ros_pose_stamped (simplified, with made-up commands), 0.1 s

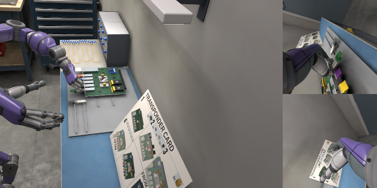R 421 -356 414, 86 43 -27, 35 -89 -30, 96, tips 15 -12 123, 21 106 124, 4 106 125, -13 107 122. L 522 169 53, 64 -1 -77, 1 100 0, 12, tips 15 -27 124, 15 -63 126, 7 -45 62, -10 -43 56. Base. Camera 487 -845 815, 28 74 -61, 96 -27 11
right_pose: {position: {x: 0.4214, y: -0.3560, z: 0.4138}, orientation: {x: -0.793, y: -0.055, z: -0.560, w: 0.231}}
right_gripper: {position: 0.0960}
right_thumb: {thumb_x: 0.0150, thumb_y: -0.0120, thumb_z: 0.1231}
right_index: {index_x: 0.0211, index_y: 0.1057, index_z: 0.1242}
right_middle: {middle_x: 0.0039, middle_y: 0.1063, middle_z: 0.1253}
right_ring: {ring_x: -0.0125, ring_y: 0.1067, ring_z: 0.1216}
left_pose: {position: {x: 0.5223, y: 0.1688, z: 0.0533}, orientation: {x: 0.007, y: 0.941, z: -0.001, w: 0.339}}
left_gripper: {position: 0.0120}
left_thumb: {thumb_x: 0.0149, thumb_y: -0.0271, thumb_z: 0.1239}
left_index: {index_x: 0.0155, index_y: -0.0631, index_z: 0.1257}
left_middle: {middle_x: 0.0065, middle_y: -0.0451, middle_z: 0.0623}
left_ring: {ring_x: -0.0098, ring_y: -0.0427, ring_z: 0.0558}
base: {forward: 0.0000, left: 0.0000, turn_left: 0.000}

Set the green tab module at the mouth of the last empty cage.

right_pose: {position: {x: 0.4213, y: -0.3559, z: 0.4137}, orientation: {x: -0.794, y: -0.055, z: -0.560, w: 0.231}}
left_pose: {position: {x: 0.5222, y: 0.1686, z: 0.0708}, orientation: {x: 0.009, y: 0.940, z: -0.004, w: 0.341}}
left_gripper: {position: 0.0148}
left_thumb: {thumb_x: 0.0118, thumb_y: -0.0247, thumb_z: 0.1244}
left_index: {index_x: 0.0155, index_y: -0.0641, index_z: 0.1257}
left_middle: {middle_x: 0.0064, middle_y: -0.0446, middle_z: 0.0629}
left_ring: {ring_x: -0.0098, ring_y: -0.0423, ring_z: 0.0564}
base: {forward: -0.0002, left: 0.0000, turn_left: 0.000}
